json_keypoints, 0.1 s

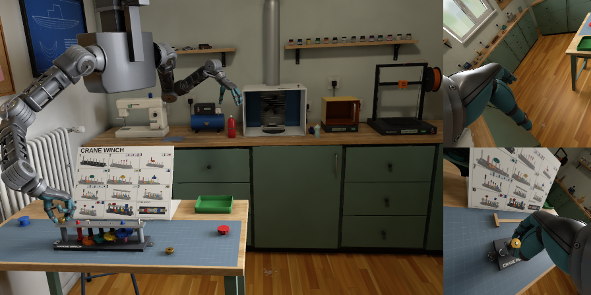R 271 -566 101, -1 -1 -100, 21 98 -1, 19, tips 15 30 124, 24 64 125, 6 63 124, -10 40 63. L 303 438 354, 0 0 -100, -100 0 0, 96, tips 15 12 123, 21 -106 124, 4 -106 125, -13 -107 122. Base. Camera 1409 -1138 660, -57 77 -28, 81 58 -5
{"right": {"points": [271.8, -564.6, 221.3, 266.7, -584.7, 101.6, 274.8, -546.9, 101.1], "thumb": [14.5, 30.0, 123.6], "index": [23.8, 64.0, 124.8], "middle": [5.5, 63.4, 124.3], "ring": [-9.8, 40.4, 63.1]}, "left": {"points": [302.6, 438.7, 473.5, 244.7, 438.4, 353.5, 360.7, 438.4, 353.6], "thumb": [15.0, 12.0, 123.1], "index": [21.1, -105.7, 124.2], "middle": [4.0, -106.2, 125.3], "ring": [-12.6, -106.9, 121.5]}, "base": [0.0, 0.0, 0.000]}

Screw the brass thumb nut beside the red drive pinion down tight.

{"right": {"points": [271.7, -563.2, 221.4, 263.6, -573.2, 101.5, 278.8, -555.2, 101.3], "thumb": [19.1, 58.9, 111.5], "index": [21.9, 48.9, 119.7], "middle": [5.3, 49.4, 118.1], "ring": [-9.8, 40.4, 61.0]}, "left": {"points": [302.9, 438.9, 473.8, 244.9, 438.8, 353.8, 360.9, 438.8, 353.8]}}
